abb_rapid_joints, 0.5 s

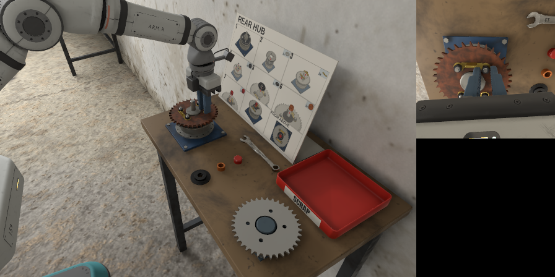R joints -9 50 64 0 67 -5, 735 110 97, 0 0 -100, 25 -97 0, 16. Torso joints 483. Base. Camera 498 -594 605, 25 72 -65, 93 -36 -4
MoveAbsJ [-9.2,49.6,63.8,0.1,66.6,-5.1], vmax, fine, tool0;
g_MoveTo 16.1;
Set_torso [482.6];
Set_base [0.0,0.0,0.0];

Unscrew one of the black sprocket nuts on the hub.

MoveAbsJ [-8.9,50.2,62.8,0.0,67.1,-68.5], vmax, fine, tool0;
g_MoveTo 8.8;
Set_base [-0.1,0.0,0.0];
